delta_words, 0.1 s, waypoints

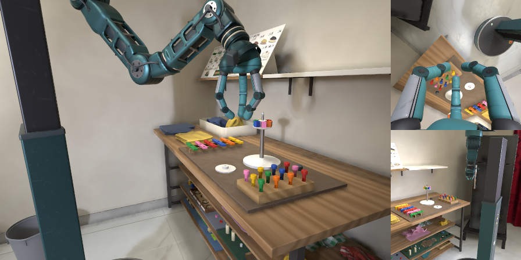R 105 78 535, 0 100 0, -64 0 77, 26, tips 0 -21 153, 19 11 152, -18 11 152. Base. Camera 401, -1 21 98, 100 3 0

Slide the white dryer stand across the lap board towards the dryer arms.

R right 2 away 3 tipaway 0 open 1i500500500m500500500 B544502560
